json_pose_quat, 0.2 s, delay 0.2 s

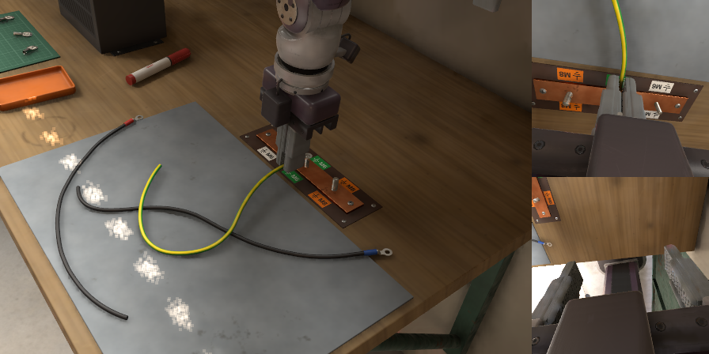R 405 -83 261, 0 0 -100, 0 -100 0, 94. L 528 130 36, 6 -1 -100, 100 -8 6, 6. Camera 106 557 508, 56 -51 -65, -65 -76 4
{"right": {"position": [0.405, -0.083, 0.261], "rotation": [0.001, 1.000, 0.000, -0.001], "gripper": 0.094}, "left": {"position": [0.528, 0.130, 0.036], "rotation": [0.023, 0.733, 0.680, 0.021], "gripper": 0.006}}

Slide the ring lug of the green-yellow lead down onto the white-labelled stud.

{"right": {"position": [0.405, -0.084, 0.261], "rotation": [0.000, 1.000, 0.000, -0.001]}, "left": {"position": [0.532, 0.129, 0.052], "rotation": [0.016, 0.730, 0.682, 0.026], "gripper": 0.000}}
